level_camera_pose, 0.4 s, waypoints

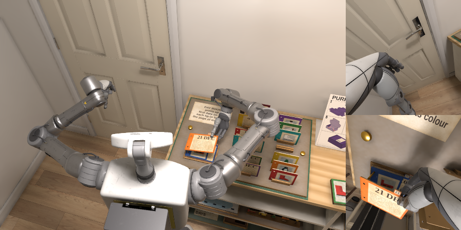R 124 1404 974, -54 15 -83, 18 98 6, 0, tips 18 44 134, 24 58 136, 6 58 135, -11 60 131. L -413 1233 1127, 0 100 0, -15 0 -99, 104, tips 9 10 133, 25 -112 135, 7 -113 135, -11 -113 131. Base. Camera 1523, -5 78 63, 100 6 0
R531851494446515417518598506000t500500500i500500500m500500500r500500500 L397808532500600500485500401104t500500500i500500500m500500500r500500500 B500500500

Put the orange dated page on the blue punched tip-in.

R531855494446515417518598506000t504521491i498488495m500494497
